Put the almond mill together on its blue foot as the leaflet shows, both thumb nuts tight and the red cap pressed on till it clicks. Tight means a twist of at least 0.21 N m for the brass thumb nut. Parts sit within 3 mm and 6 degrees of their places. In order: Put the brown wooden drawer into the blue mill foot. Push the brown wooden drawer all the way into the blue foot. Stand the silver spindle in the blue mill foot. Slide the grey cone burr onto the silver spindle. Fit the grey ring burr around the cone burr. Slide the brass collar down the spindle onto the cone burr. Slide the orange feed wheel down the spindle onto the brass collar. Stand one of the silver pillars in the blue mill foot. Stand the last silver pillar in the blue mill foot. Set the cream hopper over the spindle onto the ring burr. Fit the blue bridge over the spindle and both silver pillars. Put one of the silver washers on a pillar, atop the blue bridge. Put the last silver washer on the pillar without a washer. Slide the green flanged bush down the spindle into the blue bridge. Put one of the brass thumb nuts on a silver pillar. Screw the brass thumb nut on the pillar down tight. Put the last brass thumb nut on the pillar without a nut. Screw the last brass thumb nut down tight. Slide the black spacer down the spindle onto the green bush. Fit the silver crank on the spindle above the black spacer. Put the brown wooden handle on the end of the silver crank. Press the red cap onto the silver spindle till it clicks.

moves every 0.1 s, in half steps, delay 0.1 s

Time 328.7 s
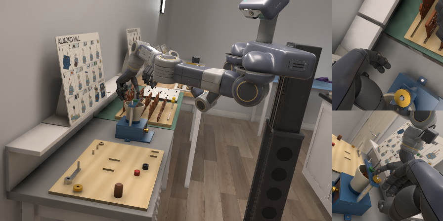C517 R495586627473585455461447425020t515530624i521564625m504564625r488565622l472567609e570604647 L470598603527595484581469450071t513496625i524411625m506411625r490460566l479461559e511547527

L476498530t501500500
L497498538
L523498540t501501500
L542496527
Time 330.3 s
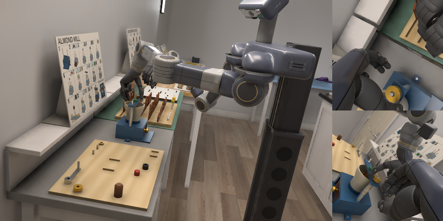C517 R495586628473585455461447425020t515530624i521564625m504564625r488565622l472567609e570604647 L477598604527595484581469450071t515496625i524411625m506411625r490460566l479461559e509547523

L467498492
L464498497
L466498504
L471498518500500502500t501498500
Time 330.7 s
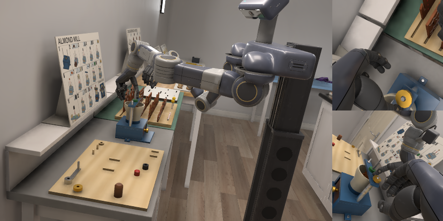C517 R495586627473585455461447425020t515530624i521564625m504564625r488565622l472567609e570604647 L470598603527595484581469450072t514497625i524411625m506411625r490460566l479461559e511547528

L476498530
L497498538
L523498540
L542498527
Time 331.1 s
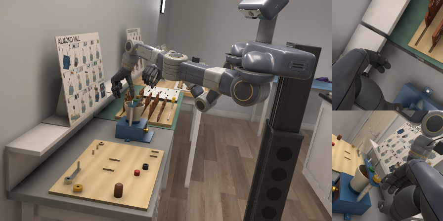C517 R495586628473585455461447425020t515530624i521564625m504564625r488565622l472567609e570604647 L467598611527595484581469450070t515495625i524411625m506411625r490460566l479461559e522546543

L551498506
L543500479
L529498464e461502437
L513498459e470494450
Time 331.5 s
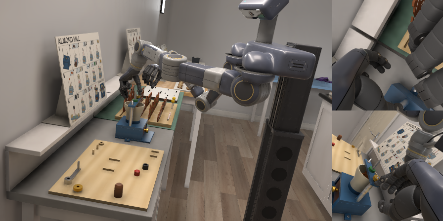C517 R495586627473585455461447425020t515530624i521564625m504564625r488565622l472567609e570604647 L476598611526595484581470450070t516495625i524411625m506411625r490460566l479461559e513547531

L499498460t498501500
L483498465
L472500472t496499500
L465500485t496497500
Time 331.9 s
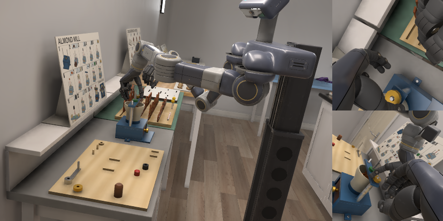C517 R496586628473585455461447425020t515530624i521564625m504564625r488565622l472567609e570604646 L475598604526595484581470450074t516499624i524411625m506411625r490460566l479461559e510547525

L466500498t498495500
L471498516t500497500
L474496528t501499500
L493496537
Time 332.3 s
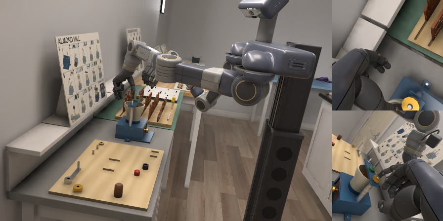C517 R495586628473585455461447425020t515530624i521564625m504564625r488565622l472567609e570603647 L467598605527595484581469450070t513495624i524411625m506411625r490460566l479461559e513547530

L519498541t501501500
L538498531
L549498511
L543500483
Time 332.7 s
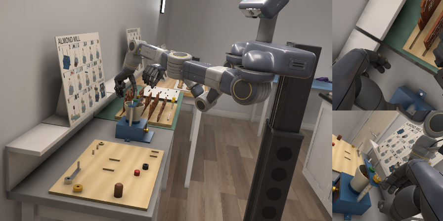C517 R495586628473585455461447425020t515530624i521564625m504564625r488565622l472567609e570603647 L471598614526595484581469450070t514496624i524411625m506411625r490460566l479461559e519547539

L532500466
L517498461e470498450
L503498460
L487498465
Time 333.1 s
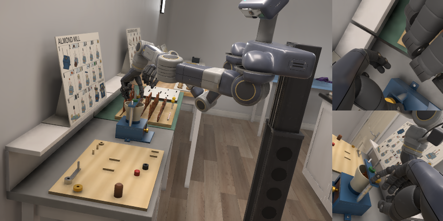C517 R495586627473585455461447425020t515530624i521564625m504564625r488565622l472567609e570604647 L477598608526595484581470450071t517497624i524411625m506411625r490460566l479461559e511547527

L474498472t497498500
L467498482
L464498495t498495500
L467498512t500495500
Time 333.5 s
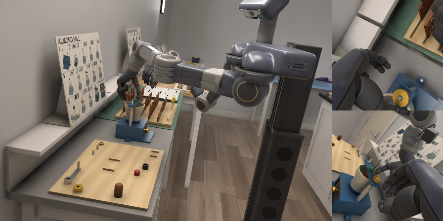C517 R495586627473585455461447425020t515530624i521564625m504564625r488565622l472567609e570604647 L471598603526595484581469450072t514497624i524411625m506411625r490460566l479461559e511547526

L472498526
L488498535t501500500
L513498541
L535498534t501502500
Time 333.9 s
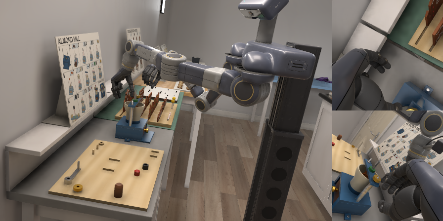C517 R495586628473585455461447425020t515530624i521564625m504564625r488565622l472567609e570604647 L466598610527595484581469450069t514494624i524411625m506411625r490460566l479461559e521546543

L549498514
L545500489
L534500469
L521498458e466498442
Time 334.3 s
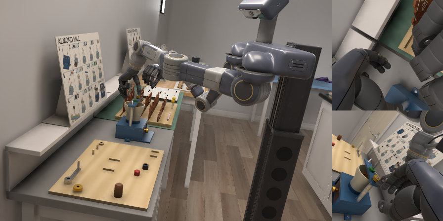C517 R495586628473585455461447425020t515530624i521564625m504564625r488565622l472567609e570604647 L475598612526595484581470450070t515496624i524411625m506411625r490460566l479461559e514548533

L511498453
L503498458
Lt498499500
L501498492
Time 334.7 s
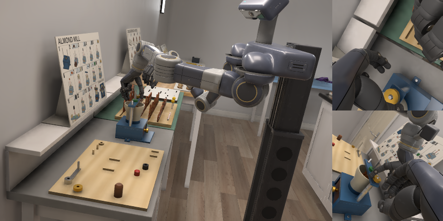C517 R495586628473585455461447425020t515530624i521564625m504564625r488565622l472567609e570604647 L477598604526595484581470450071t515496624i524411625m506411625r490460566l479461559e509547523

hold
hold
L502498498
hold
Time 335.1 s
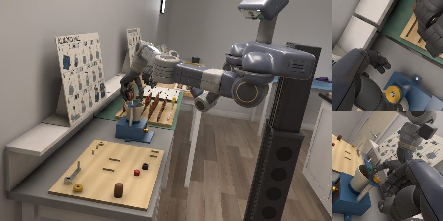C517 R495586628473585455461447425020t515530624i521564625m504564625r488565622l472567609e570604647 L477598604526595484581469450070t515496624i524411625m506411625r490460566l479461559e509547523

L504496496502492504500t500491500i500508500m500507500
L510492493507472514500t500487500i500512500m500512500
L517490489510454523500t500488500i500512500m500512500
L523488488510442531500t501500500i500499500m500500499e497478488
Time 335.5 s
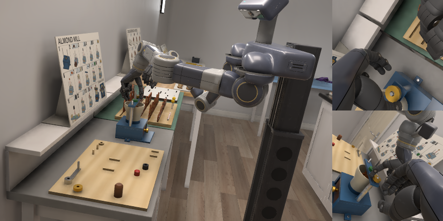C517 R495586628473585455461447425020t515530624i521564625m504564625r488565622l472567609e570604647 L478597603521597490589477461053t514488624i524420625m506420626r490460566l479461559e508546519

L521486490506442532500t501498500i500498500m500498499r500500499l500500499e507474510
L518488493504452526500t501488499i499506500m500505499r500500497l500500497
L514494495501466518500t501482498i499511499m500510499
L508496495t500497500i500505500m500504501r500500502l500500501
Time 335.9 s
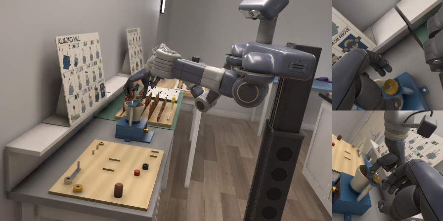C517 R495586628473585455461447425020t515530624i521564625m504564625r488565622l472567609e570604647 L480595602503600500600497495047t515483624i524421626m506421625r490460564l479461558e509542521

L504498496500496502500t500502501m500499501r500500503
Lt500506501i501499500m500500501r500500502
Lr500500501
Lt500496500i500505500m500505500
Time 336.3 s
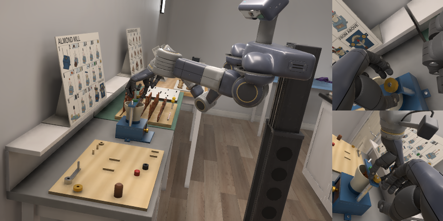C517 R495586628473585455461447425020t515530624i521564625m504564625r488565622l472567609e570604647 L481595602500600500600500502037t515478624i524427625m506425625r490460566l479461559e510542523

Li500504500m500505500
Lt500495500i500504500m500505500
Lt500496500i500505500m500505500
Lt500496500m500505500
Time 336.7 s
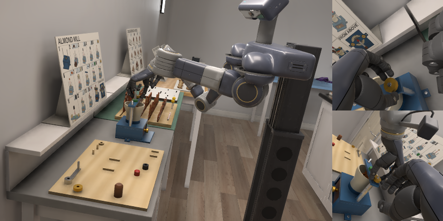C517 R495586628473585455461447425020t515530624i521564625m504564625r488565622l472567609e570604647 L481595602500600500600500502028t515474624i524432625m506432625r490460566l479461559e510542523

Lt500501500i500504500m500505500
Lm500505500
Lt500498500i500501500m500501500
Lt501486497i499505499m500505498r500500498l500500499
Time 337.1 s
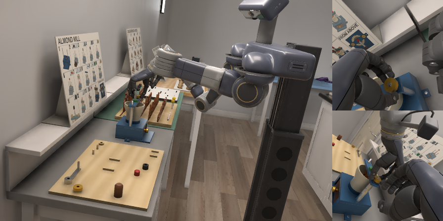C517 R495586628473585455461447425020t515530624i521564625m504564625r488565622l472567609e570604647 L481595602500600500600500502024t515475625i524436625m506437626r490460566l479461559e510542523

Lt502479494i498508497m500508496r500500497l501500497
Lt501482495r500500497
Lt502481494i499510497m500509496r500500497l501499497
Lt502478493i499511497m500510496r500500497
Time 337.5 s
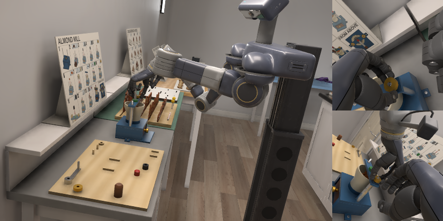C517 R495586628473585455461447425020t515530624i521564625m504564625r488565622l472567609e570604647 L481595602500600500600500502020t515472624i523436625m506438625r490460563l479461556e510542523

Lt503477492m500510495r500500497l500500498
Lt503475491i498512496m499511495r500500497l500500498
L502498500500508500500l500500498
L500498500500524500500t503472489i498514495m499513494r500499497l500499498
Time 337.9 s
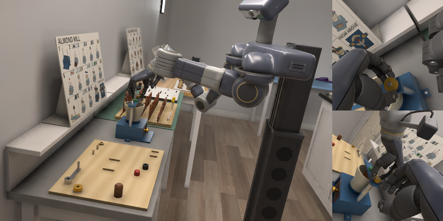C517 R495586628473585455461447425020t515530624i521564625m504564625r488565622l472567609e570604647 L481595602500600500600500500019t515471624i524436625m506438625r490460559l479460553e509542522

L500498498500538500500t504469488i497516495m500514494l500499498
L500498498500542500500m500513494e487498461
L502498500500542500500i497516494r499499499l500499499
L502498500500542500500
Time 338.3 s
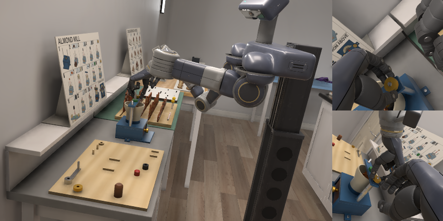C517 R495586627473585455461447425020t515530624i521564625m504564625r488565622l472567609e570604647 L481595602500600499596500471019t515472624i523436625m506439625r490459557l478459551e507542515

L502498500502542500500
L502498500502540500500r500498499
L502498500500540500500e494510472
L504498500500542500500
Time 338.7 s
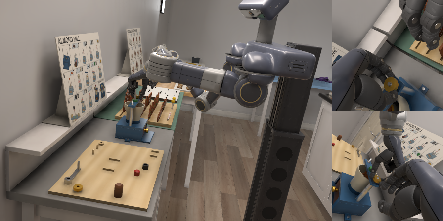C517 R495586627473585455461447425020t515530624i521564625m504564625r488565622l472567609e570604647 L481595602500600500584500446019t515472624i523437625m506439624r490458556l478458551e505544509

L504498500502542500500
L504498500502540500500e496514478
L504498498500540500500
L504498500500542500500
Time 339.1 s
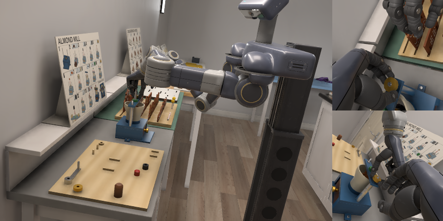C517 R495586627473585455461447425020t515530624i521564625m504564625r488565622l472567609e570604647 L481595602500600500560500420019t515471624i523436625m506439625r490457556l478458551e504547502

L504500500500542500500
L504500498502540500500
L504500498502540500500e500520498
L504498498500542500500
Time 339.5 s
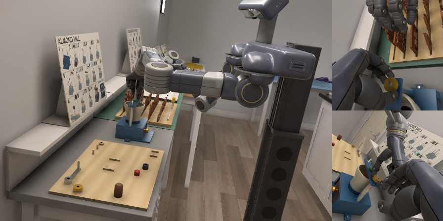C517 R495586628473585455461447425020t515530624i521564625m504564625r488565622l472567609e570604647 L481595602500600501537501407019t515471624i523436625m505439625r490457556l478458551e504551501

L506498500500534500500
L506500498500516500500
Lt503469487m500511495
hold
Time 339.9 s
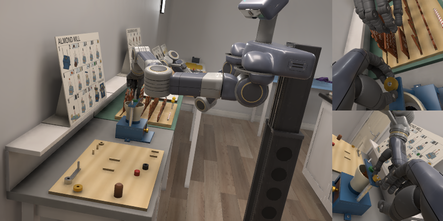C517 R495586628473585455461447425020t515530624i521564625m504564625r488565622l472567609e570604647 L481595602500600500518500402019t515471624i523436625m505439625r490457556l478458551e504554501

hold
hold
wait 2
Lt501484495i499509497m500506497
Lt500499500i500501500m500501500
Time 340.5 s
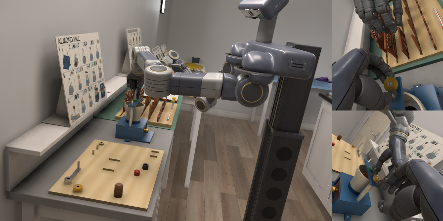C517 R495586628473585455461447425020t515530624i521564625m504564625r488565622l472567609e570604647 L481595602500600501518501402019t514471624i523436625m505438625r490457556l478458551e504554501

Lt500501500i500499500m500499500
Lt500502500i500497500m500498500
Lt500503500i500496500m500497500
Lt501506500i500493500m500492500r500501502l500501501
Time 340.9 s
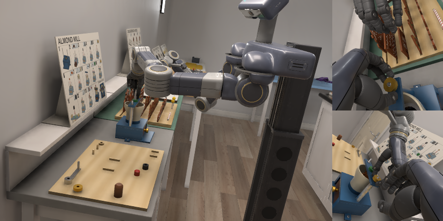C517 R495586628473585455461447425020t515530624i521564625m504564625r488565622l472567609e570604647 L481595602500600500518500402026t514474624i523433625m505435625r490457556l478458551e504554501

Lt501506500i500496500m501492500r500500504l500501503
Lt501505500m501495500r500501503l500501503
Lt501503500r500502506l501501506
Lr500502505
